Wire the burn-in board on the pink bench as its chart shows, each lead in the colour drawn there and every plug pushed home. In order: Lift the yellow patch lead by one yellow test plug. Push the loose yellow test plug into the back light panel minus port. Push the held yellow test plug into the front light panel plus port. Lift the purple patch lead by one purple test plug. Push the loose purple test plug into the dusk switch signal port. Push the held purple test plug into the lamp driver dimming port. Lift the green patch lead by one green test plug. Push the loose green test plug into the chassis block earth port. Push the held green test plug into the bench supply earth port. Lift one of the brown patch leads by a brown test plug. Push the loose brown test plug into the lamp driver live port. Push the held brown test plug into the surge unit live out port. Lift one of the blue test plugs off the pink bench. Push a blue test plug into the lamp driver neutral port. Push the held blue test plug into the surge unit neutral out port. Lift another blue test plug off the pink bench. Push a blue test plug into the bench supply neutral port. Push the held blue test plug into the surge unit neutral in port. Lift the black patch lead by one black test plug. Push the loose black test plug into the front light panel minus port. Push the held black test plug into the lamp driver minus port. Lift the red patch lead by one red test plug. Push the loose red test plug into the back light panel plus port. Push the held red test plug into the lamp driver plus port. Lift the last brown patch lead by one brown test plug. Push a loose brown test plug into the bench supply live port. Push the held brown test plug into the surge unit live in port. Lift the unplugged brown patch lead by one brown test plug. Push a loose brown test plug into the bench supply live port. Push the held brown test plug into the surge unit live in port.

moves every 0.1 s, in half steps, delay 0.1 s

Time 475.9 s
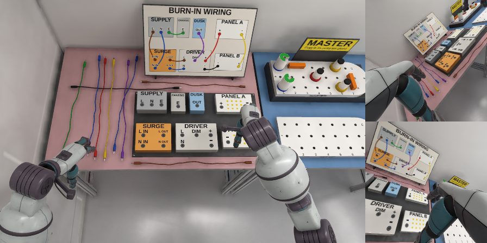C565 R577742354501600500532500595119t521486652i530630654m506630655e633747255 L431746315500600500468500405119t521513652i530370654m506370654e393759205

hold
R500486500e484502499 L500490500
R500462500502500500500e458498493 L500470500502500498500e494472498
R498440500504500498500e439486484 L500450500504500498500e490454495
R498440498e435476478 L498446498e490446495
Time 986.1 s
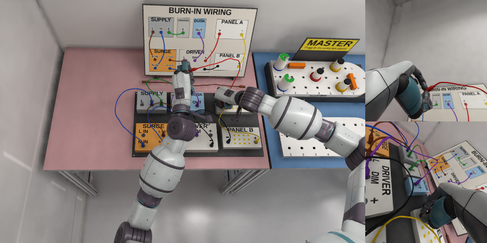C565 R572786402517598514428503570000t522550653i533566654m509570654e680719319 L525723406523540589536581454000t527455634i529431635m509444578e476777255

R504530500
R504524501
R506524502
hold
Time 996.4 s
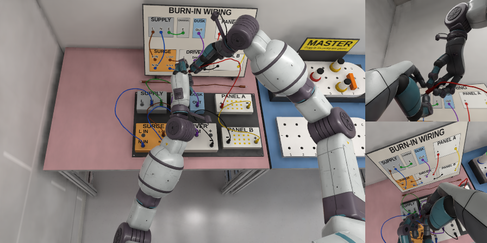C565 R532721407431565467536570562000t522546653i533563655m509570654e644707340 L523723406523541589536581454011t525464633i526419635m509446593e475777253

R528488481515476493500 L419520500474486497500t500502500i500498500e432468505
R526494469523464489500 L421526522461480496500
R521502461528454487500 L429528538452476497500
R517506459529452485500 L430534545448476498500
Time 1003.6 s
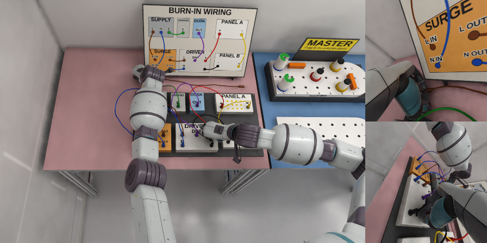C565 R557785364511595529407500538000t521549652i533559653m509570654e685723312 L475801438500600500563500422000t525456632i528430634m509446589e488734303

Li502512494m500500496
Lm500500496
Lt501488495m500500496
hold
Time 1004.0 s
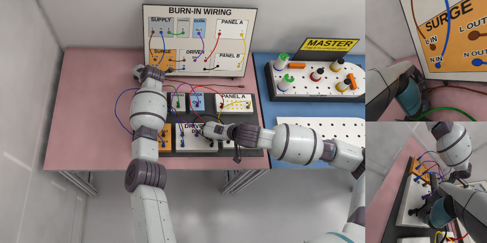C565 R557785364511595529407500538000t521549652i533559653m509570654e685723312 L475801438500600500563500422000t525455632i528430635m509446584e488734302

Li502513493m500500496
hold
hold
L500502504t501487494m500498498
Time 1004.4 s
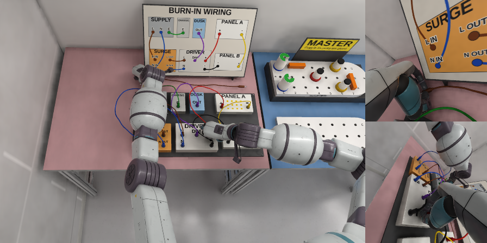C565 R557785364511595529407500538000t521549652i533559653m509570654e685723312 L475801438500600500563500422000t525455633i529431635m509446580e488734302

hold
L500502504
hold
hold
hold
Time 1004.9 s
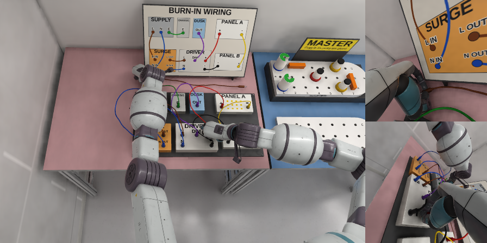C565 R557785364511595529407500538000t521549652i533559653m509570654e685723312 L475801439500600500563500422000t525455633i529430635m509444578e488733303

R501514503t502517494i498496498m499491496
R502510501t501505498i501506501m499499499
R502508501t500492500i502515501m500507500
R499506502t500486501i501519502m500509501
R497500501t500485502i500519502m500508501
R498496499t500492501i500517502e498492506
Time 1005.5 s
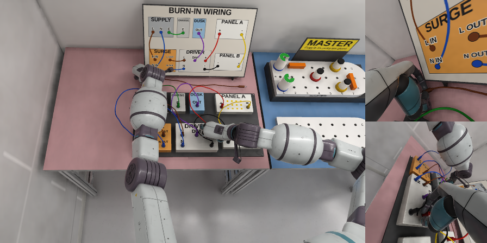C565 R557786364512595528407500538015t521540653i534572653m509578654e686724312 L475801439500600500563500422000t525455633i529430635m509444578e488733303

R500496500i499512501m500501500
R500496500t500501500
hold
Ri500499500
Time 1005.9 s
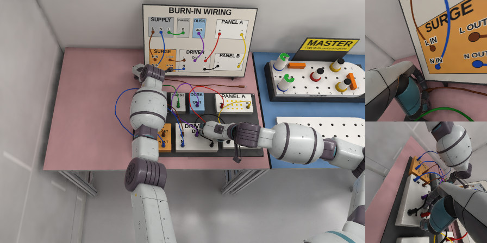C565 R557785364512595529407500538028t521536653i533586655m509581655e686722313 L475801439500600500563500422000t525455633i529430635m509444578e488733303

Ri501498500
Ri501497500
Ri501496500
Rt500499500i500496500
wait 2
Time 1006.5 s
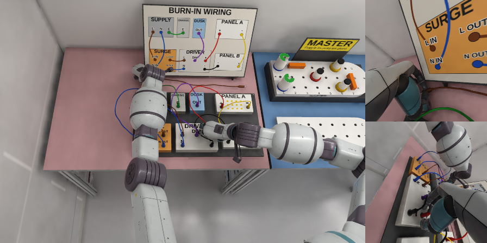C565 R557785364512595529407500538025t521536653i534582655m509581655e686722313 L475801439500600500563500422000t525455633i529430635m509444578e488733303

hold
hold
L502482501
R501500498 L501458498
R499480497 L492424497503500499500e466500489
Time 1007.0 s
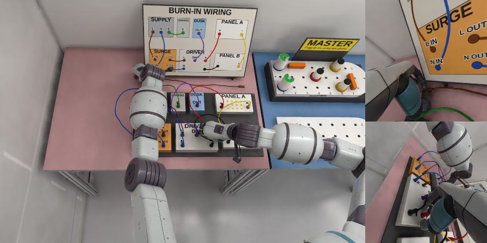C565 R557785364512595528407500538025t521535653i534581655m509581655e686722313 L476798439500600500563500422000t525455633i529430635m509444578e487733303

R500458496 L479406494504502500500e452500486
R498428493501502498500 L453390493509504499500e436500478
R496408488503502497500 L433390492513506499500
R490386481505504498500 L418392491516508497500
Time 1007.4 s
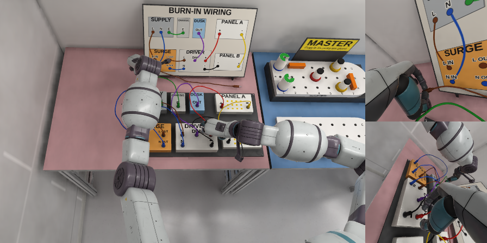C565 R557774362512595529408500538025t521535653i534581655m509581655e686719314 L470779438500600505562504421000t525455633i529430635m509444578e478734300

R484372479506508496500 L414392491517510495500
R471370474507510492500e458462551 L412396491518510496500
R454378474510510491500 L412396491518508496500
R420404475510510491500 L411396493518508496500
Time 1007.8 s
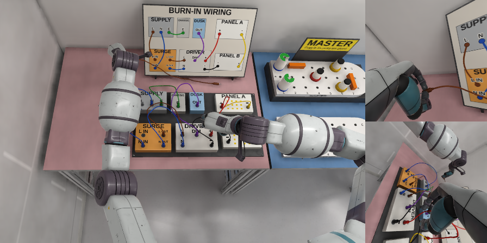C565 R553749358517593533410501543025t521535653i534581655m509581655e682712320 L453756437502598518556513418000t525455633i529430636m509444578e463734294

R389436478509512493500 L411394493518510496500
R366468482509512493500e328508579 L411396493520510497500e440472478
R357490488511510493500e323508564 L411396493520508497500e441468480
R356500487511508493500e322506549 L412396491518508496500
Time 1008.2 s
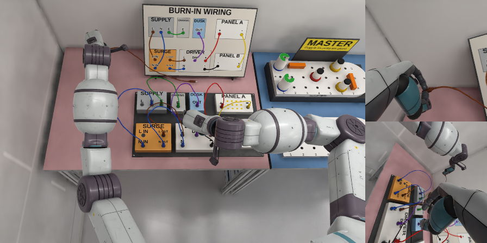C565 R531737355523590537413502550025t521535653i534580655m509581655e656711335 L435735436506595530551523417000t525455633i529430636m509444578e451729289

R356504485511508493500e323504535 L414394491518508496500
R356504485511508493500e326498521 L414394491520508499500
R356504487510508495500e330494510 L414394490520510499500
R356506487510508495500e336492499 L414400485520510497500
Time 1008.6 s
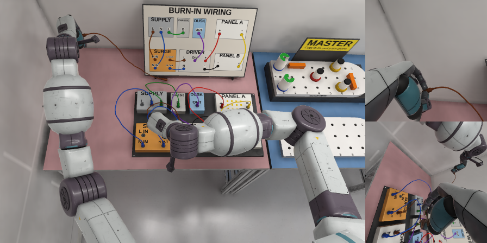C565 R503738353530586541417503555025t521535653i534580655m509581655e621712343 L418713435509590542547533418000t525455633i529430636m509444578e442721287

R357510488510508495500e340492488 L418406478520508497500
R358516492510508495500e344490477 L429422457520508497500
R363530496510510495500e354494467 L443440434520508497500
R375558503512510496500e372504461 L461470415518508498500
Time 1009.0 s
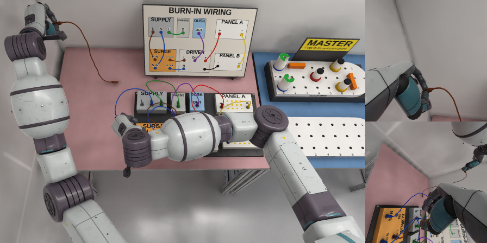C565 R475740351537582544421503561025t521535653i534580655m509581655e589710341 L403694429514584553542543420000t525455633i529430636m509444578e433714283

R391582511512508496500t500499500i500502500m500502500e392490464 L476488408516508497500
R420596520512506496500t500496500i500504500m500504500e420494468 L486498405514508497500
R448592525510506497500e443510470 L490502405514508497500
R471578521506504500500e467526475 L493506404512506496500
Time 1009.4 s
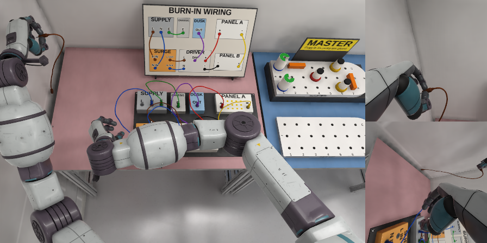C565 R455756354544577547425501567030t521533653i534583655m509583655e565708334 L397691410517577561539552424000t525455633i529430636m509444578e425725267

R484554515504502500500 L493506404511506498500
R491526507 L490502405511508498500
L492506405512508496500
L499508410512510496500
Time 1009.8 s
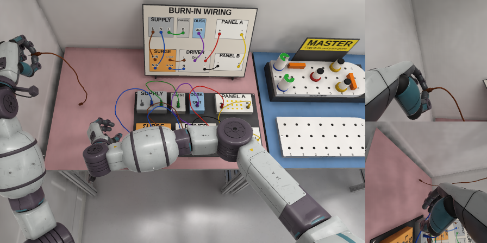C565 R452765357545575548427501568033t521531653i534584655m509585655e560712330 L396691391520571567537558427000t525455633i529430636m509444578e419735248

L507504424512512496500
L525500460508512496500
L540500500503512497500
L549498529501512498500
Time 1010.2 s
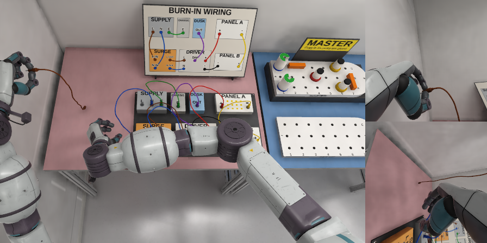C565 R452765356545575548427500568033t521531653i534584655m509585655e560712330 L398691379526565571533563430000t525455633i529430636m509444578e417741234

L546498538500510500500
L542496537500508500500
L541494532500508500500
L541494532500508500500
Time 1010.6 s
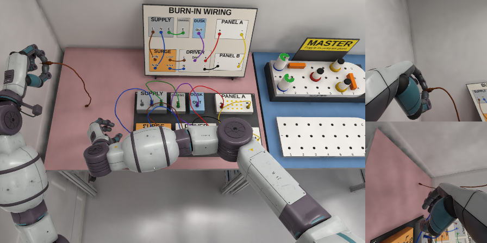C565 R452765357545575548427500568033t521531653i534584655m509585655e560713330 L408690386531565569528563428000t525455633i529430636m509444578e419741240

L539494534500508500500
L537498533500508500500e517500536
L531498526501506498500
L518498515
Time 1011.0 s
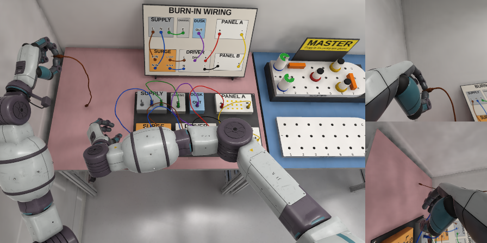C565 R452765356545575548427500568033t521531653i534584655m509585655e560713330 L416689392535565567524563426000t525455633i529430636m509444578e422740247

hold
hold
hold
hold
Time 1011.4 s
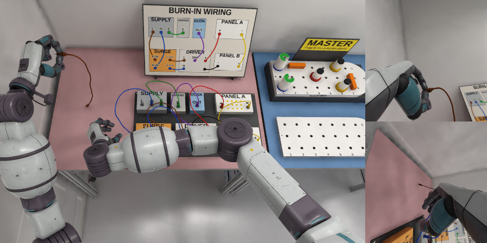C565 R452765356545575548427500568033t521531653i534584655m509585655e560713330 L417689393536565567524563426000t525455633i529430636m509444578e423740249

hold
R501500503
L501500498
R499498502
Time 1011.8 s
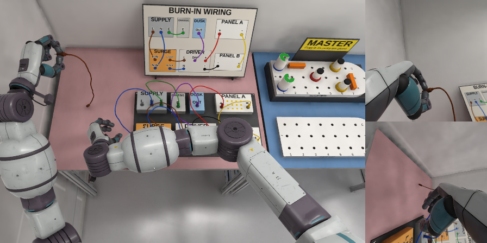C565 R452765357545575548427500568033t521531653i534584655m509585655e560713330 L417689393536565567524563426000t525455633i529430636m509444578e423740249

hold
hold
hold
R485506507502498507500
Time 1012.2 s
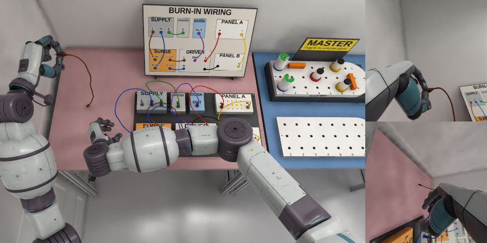C565 R452765357545575548427500568033t521531653i534584655m509585655e560712330 L417689393536565567524563426000t525455633i529430636m509444578e423740249

R465510513503494514500
R440518523505490521500
R420522532507488528500e480512484
R404528541508486535500e474516478
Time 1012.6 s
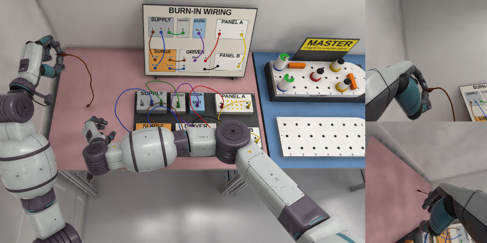C565 R443768360535578552424491565033t521531653i534584655m509585655e558714328 L417689393536565567524563426000t525455633i529430636m509444578e423740249

R395532548511482540500e474524473
R403538560510480542500e482532474
R422542573512480543500e491536479
R452544589511482540500e507536488
